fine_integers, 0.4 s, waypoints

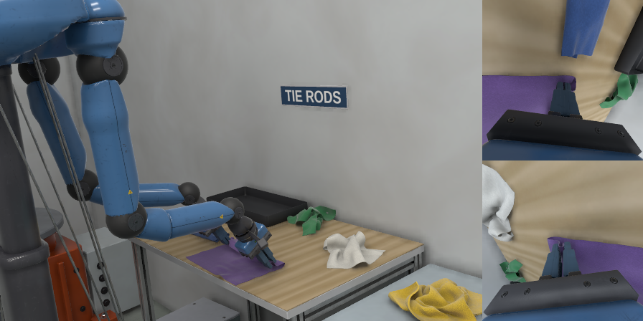R 515 -207 888, 53 -1 -85, -85 1 -53, 10. L 541 51 888, 54 0 -84, 84 0 54, 2. Base. Camera -456 -1422 1544, 58 78 -22, 79 -61 -9
51483,-20744,88824,-18986,19135,-5519,972,54100,5092,88799,19032,18963,5505,187,0,0,0

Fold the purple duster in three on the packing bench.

51683,-20770,89610,-20622,20787,-2995,514,54328,5033,89633,20753,20653,2954,0,13,0,0
